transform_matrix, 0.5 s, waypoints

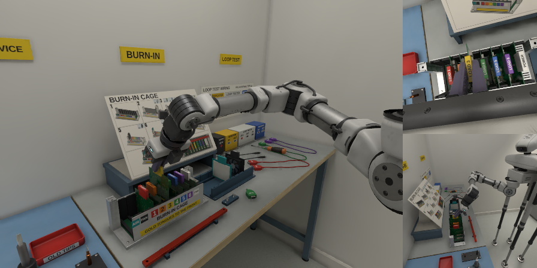R 771 153 1032, 59 -1 -81, -2 -100 0, 9. Base. Camera 272 482 1311, 67 -68 -29, -71 -70 1
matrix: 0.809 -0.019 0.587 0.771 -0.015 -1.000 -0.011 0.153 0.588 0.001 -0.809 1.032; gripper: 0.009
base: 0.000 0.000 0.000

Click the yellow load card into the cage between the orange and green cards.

matrix: 0.809 -0.018 0.587 0.771 -0.014 -1.000 -0.011 0.153 0.587 0.001 -0.810 0.976; gripper: 0.000
